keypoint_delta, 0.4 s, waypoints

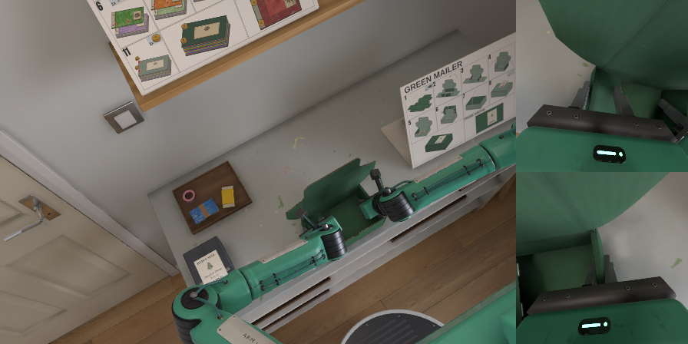R 186 1166 511, -25 85 45, 87 0 49, 9. L 15 1125 419, -18 83 53, 85 -14 50, 45. Base. Camera 1186, -12 87 48, 99 14 0

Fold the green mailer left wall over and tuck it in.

R501501499504497508488497499 L512532507473512482480493486 B500500500
